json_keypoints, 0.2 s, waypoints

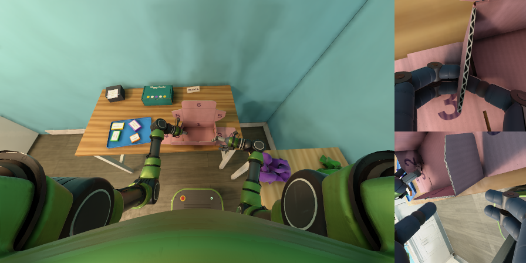R 436 -126 78, 25 67 -70, -23 -66 -71, 64, tips 0 -41 141, 12 40 142, -12 40 142. L 568 119 8, 45 -16 -88, -34 -94 0, 0, tips 0 7 127, 12 -7 129, -12 -8 129. Base. Head 0 61. Camera 95 -1 848, 49 0 -87, 0 -100 0
{"right": {"points": [406.6, -206.4, 162.1, 445.9, -98.2, 108.1, 426.1, -153.5, 48.2], "thumb": [0.0, -41.0, 140.9], "index": [11.5, 40.2, 142.2], "middle": [-11.5, 39.9, 142.1]}, "left": {"points": [513.7, 137.7, 113.2, 564.6, 109.2, 7.9, 571.4, 128.0, 8.0], "thumb": [0.0, 7.3, 127.4], "index": [11.5, -7.1, 129.0], "middle": [-11.5, -7.9, 128.6]}, "base": [0.0, 0.0, 0.000], "head": [0.000, 1.060]}

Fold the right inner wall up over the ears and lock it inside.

{"right": {"points": [481.6, -257.3, 164.4, 497.5, -163.4, 83.0, 487.5, -223.6, 43.9], "thumb": [0.0, -34.7, 135.9], "index": [11.5, 34.7, 137.5], "middle": [-11.5, 34.5, 137.7]}, "left": {"points": [514.9, 138.6, 106.8, 563.7, 109.1, 0.8, 570.4, 128.0, 0.5], "thumb": [0.0, -1.8, 121.9], "index": [11.5, -0.1, 125.3], "middle": [-11.5, -0.2, 126.1]}, "base": [0.0, -0.4, 0.000], "head": [-0.003, 1.060]}
